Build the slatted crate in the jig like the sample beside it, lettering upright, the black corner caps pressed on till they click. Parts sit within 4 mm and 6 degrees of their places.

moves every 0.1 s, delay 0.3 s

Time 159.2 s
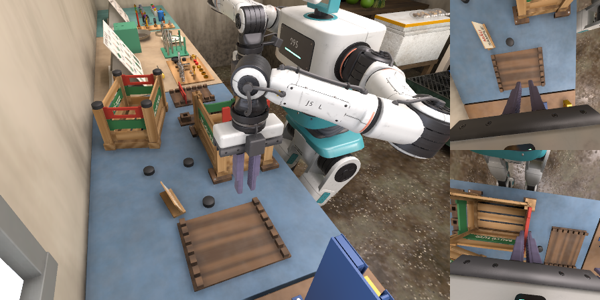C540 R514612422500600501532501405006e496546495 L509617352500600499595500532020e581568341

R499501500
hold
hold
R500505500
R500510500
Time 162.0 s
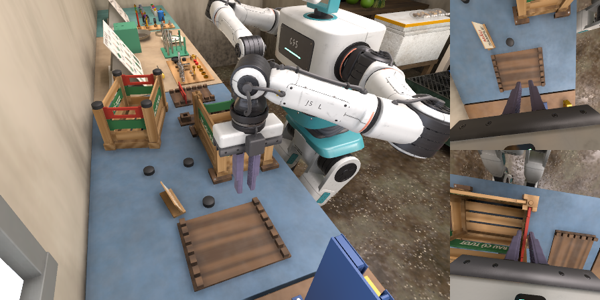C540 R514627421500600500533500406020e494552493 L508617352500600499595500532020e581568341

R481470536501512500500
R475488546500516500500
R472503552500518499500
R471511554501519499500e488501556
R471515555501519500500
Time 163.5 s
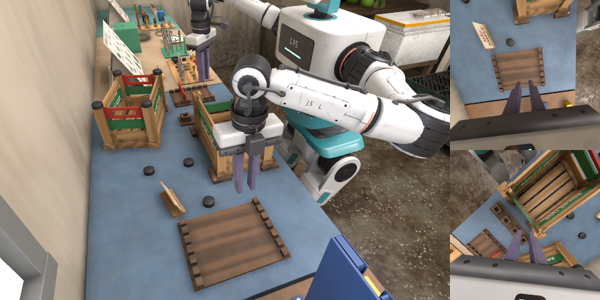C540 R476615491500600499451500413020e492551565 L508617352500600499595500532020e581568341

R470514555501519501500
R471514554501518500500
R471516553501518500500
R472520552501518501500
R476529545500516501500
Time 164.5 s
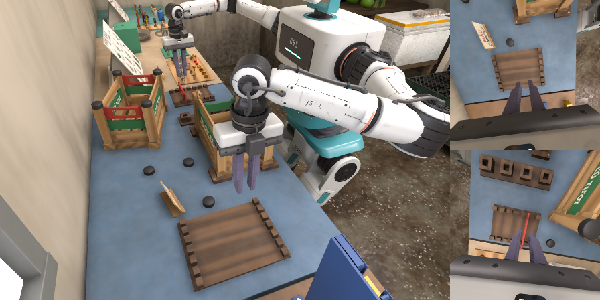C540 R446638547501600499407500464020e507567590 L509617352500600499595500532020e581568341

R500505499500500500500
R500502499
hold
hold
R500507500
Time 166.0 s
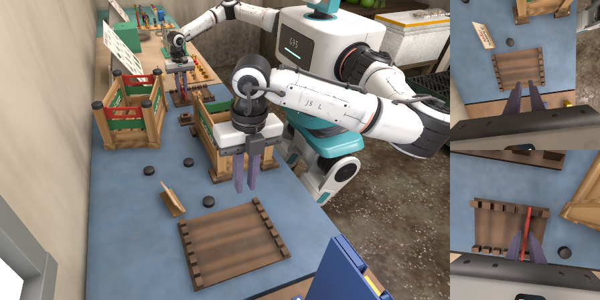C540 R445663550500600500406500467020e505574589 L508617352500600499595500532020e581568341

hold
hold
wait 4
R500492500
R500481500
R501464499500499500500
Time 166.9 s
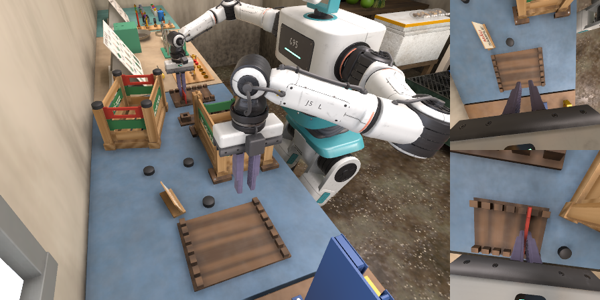C540 R444663550500600500406500467006e505574589 L508617352500600499595500532020e581568341

R502451497500498500500e506487504
R507444489500493500500e506484503
R514444480500487499500e504485501
R522452470501479499500e499487497
R528462461500473499500e496487494
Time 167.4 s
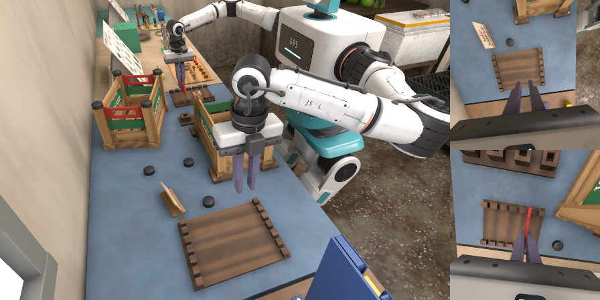C540 R445648550499600500406499466006e507570590 L508617352500600499595500532020e581568341

R531472456500470499500e493487491
R532479454500469499500
R532483454500469499500
R532483454499468499500
R533483454499468499500
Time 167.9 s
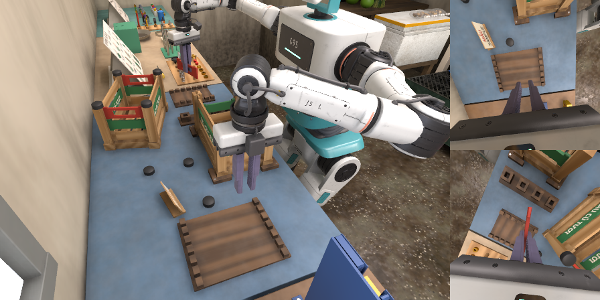C540 R457624532499600500428500430006e507562589 L509617352500600499595500532020e581568341

R533483454499469500500e485482475
R532483454499469500500e485480471
R531484455500469499500e484481466
R529488458500472499500e486484467
R525494464499476499500
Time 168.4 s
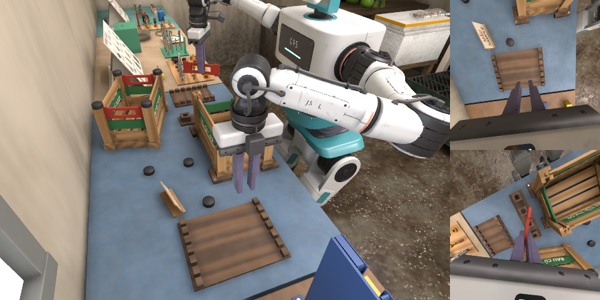C540 R474615509500600500475500403006e499554578 L508617352500600499595500532020e581568341

R517508476499483499500
R510521486499491499500
R504521494499496500500
R501513498
R500507500
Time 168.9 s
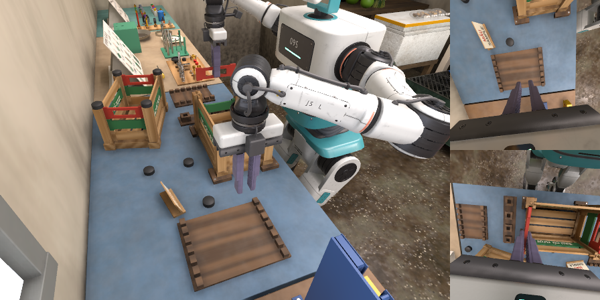C540 R490611486500600501529501404006e492547561 L509617352500600499595500532020e581568341

hold
R500501500
hold
hold
R499500500
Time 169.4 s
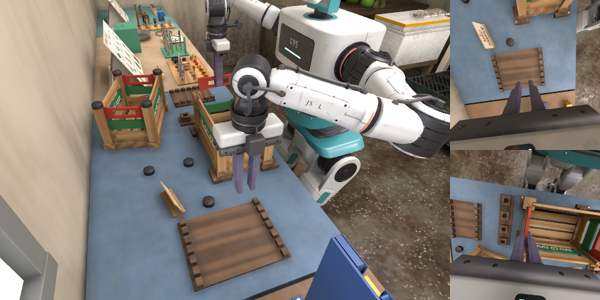C540 R491618485500600500533500406006e490550560 L508617352500600499595500532020e581568341

hold
hold
R500505500
R500509500
R500512500
R500515501
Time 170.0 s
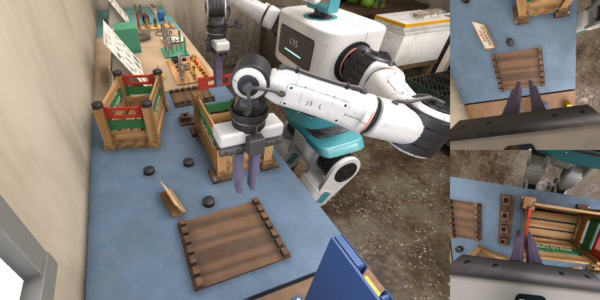C540 R491618485500600500533500405006e490550560 L508617352500600499595500532020e581568341

R501522501
R500527500
R500523500
R500514500
R500506500
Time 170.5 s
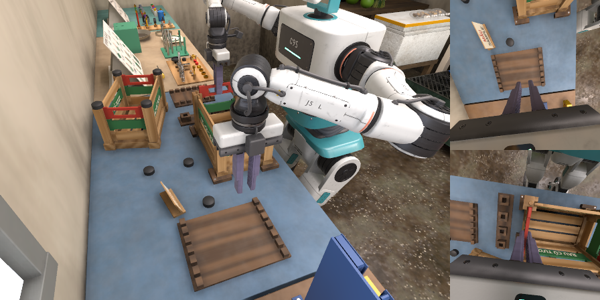C540 R491627485500600500533500406006e489554560 L509617352500600499595500532020e581568341

R500502500
hold
hold
R500501500500500500514
hold
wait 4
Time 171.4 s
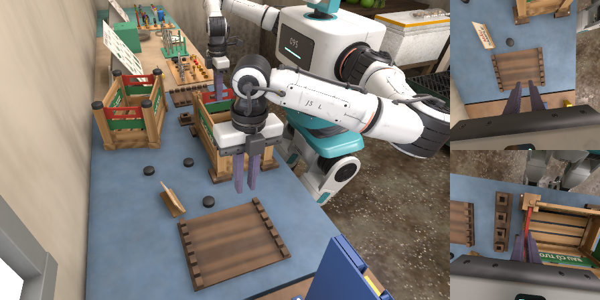C540 R491633485500600500533500405006e488557560 L509617352500600499595500532020e581568341

R500495500500500500536
R500487500
R499475498e504486499
R498462496e505481496
R494462487500499500500e502482488
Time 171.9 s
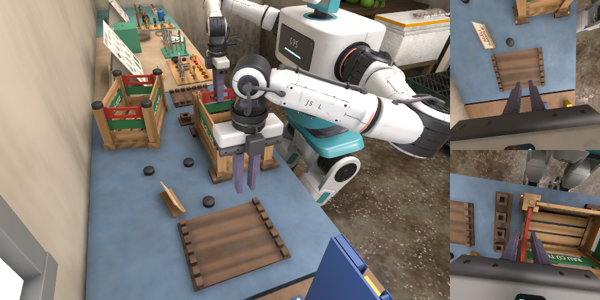C540 R491633485500600500533500405030e488557560 L508617352500600499595500532020e581568341

R488475475500497500500
R481489461500495501500
R476498448499494502500
R473505442499493502500
R472510441499493503500
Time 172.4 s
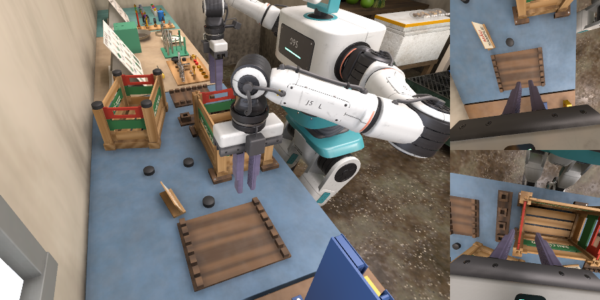C540 R488616479500600500535500406056e488549554 L509617352500600499595500532020e581568341

R472517442498493503500
R472523443498493503500
R475533450498493503500
R480545459498494502500
R485554471498496502500
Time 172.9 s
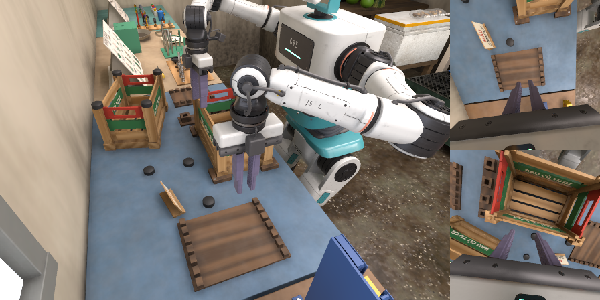C540 R474619448497600499546500411056e484552524 L508617352500600499595500532020e581568341

R491558483
R495552492
R498539498
R499524500
R500513500
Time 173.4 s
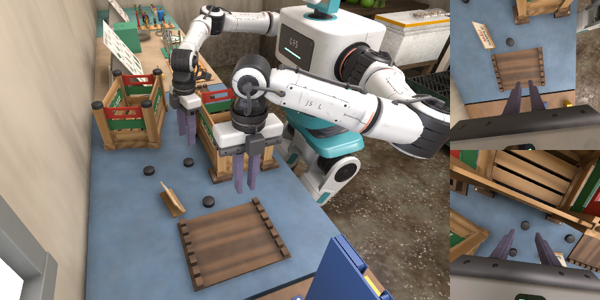C540 R465644429495600497554500416056e485567504 L508617352500600499595500532020e581568341

R500506500
hold
hold
R500506500500499500500
R500512500
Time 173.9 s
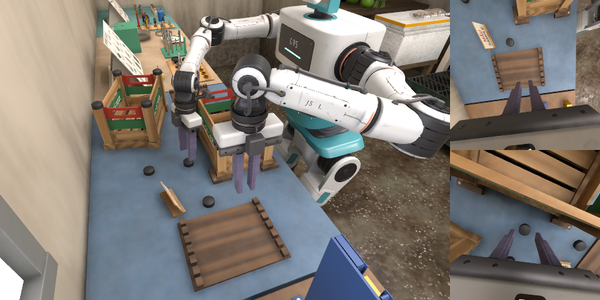C540 R464656428495600496554500416056e485574502 L508617352500600499595500532020e581568341

R500518500
R500521500
R500518500
R500512500
R500506500
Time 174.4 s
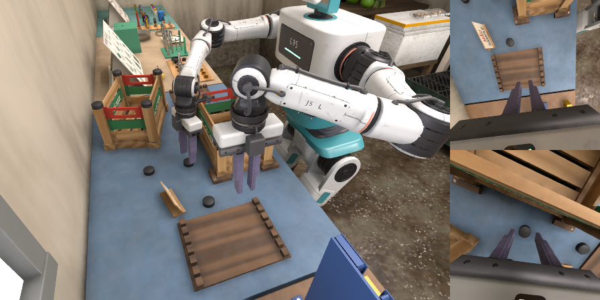C540 R464661428495600496555500416056e485577502 L508617352500600499595500532020e581568341

hold
hold
R500500500500500501460
R500500500500500501460
R500500500500500500460
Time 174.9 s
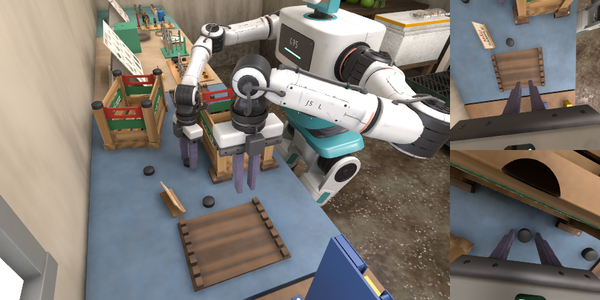C540 R464667428495600496555500416056e486580501 L508617352500600499595500532020e581568341

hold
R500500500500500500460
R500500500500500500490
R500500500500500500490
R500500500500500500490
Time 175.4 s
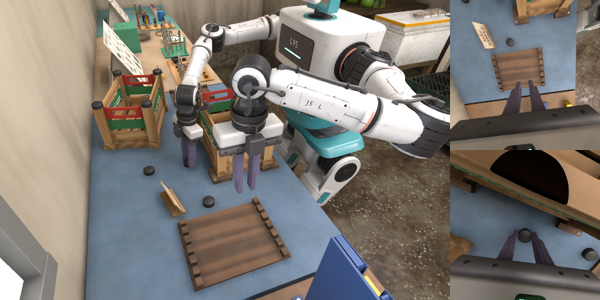C540 R464667428494600496555500416037e486580501 L508617352500600499595500532020e581568341

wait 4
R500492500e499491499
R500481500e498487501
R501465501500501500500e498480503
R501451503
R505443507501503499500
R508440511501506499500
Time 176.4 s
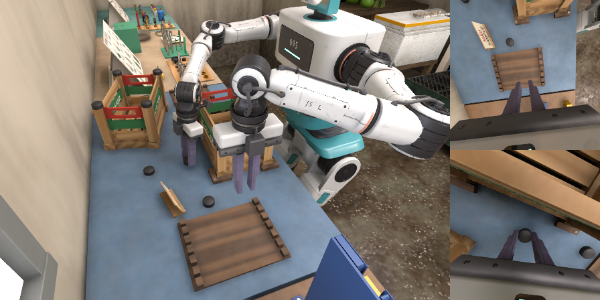C540 R464663428494600496555500416037e486577502 L508617352500600499595500532020e581568341

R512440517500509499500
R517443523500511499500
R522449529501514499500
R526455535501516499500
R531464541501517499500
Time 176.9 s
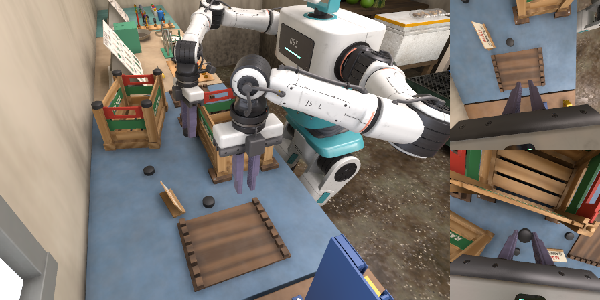C540 R468632433493600496547500412037e485559509 L508617352500600499595500532020e581568341

R534472546501517499500
R536482550501517499500e509480545
R538489551501517499500
R539495552501517499500
R538500551501516499500
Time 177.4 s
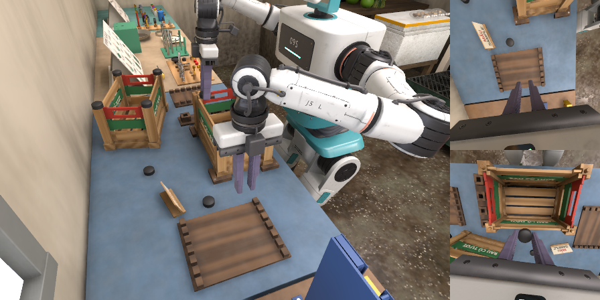C540 R481611451493600498522500403037e487544530 L508617352500600499595500532020e581568341

R537504549501515498500
R534507545501514498500
R525516534501510499500
R516524521501506499500
R508521509
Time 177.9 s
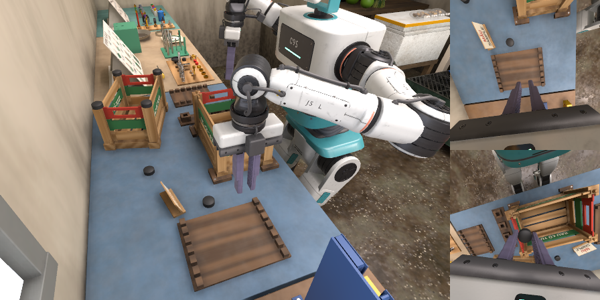C540 R501606479492600500491499400037e494539555 L508617352500600499595500532020e581568341

R503513503500501499500e500502501
R500507500
R500503500
R500502500
hold
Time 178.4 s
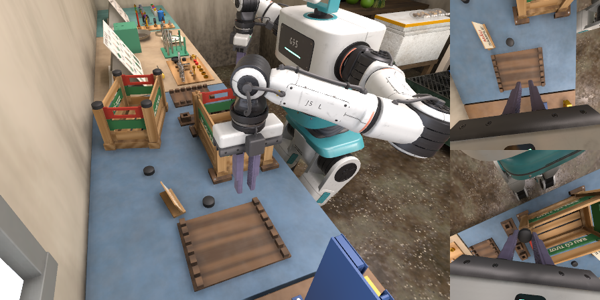C540 R511616492494600502478500402037e495541563 L508617352500600499595500532020e581568341

hold
hold
R500501500
R500504500500501501500
R500508499
R500509499
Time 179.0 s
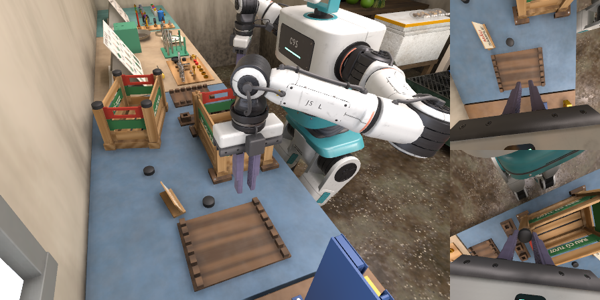C540 R511617492494600502478500402037e495542563 L508617352500600499595500532020e581568341

R500510500
R500512500
R501511500
R500510500
hold
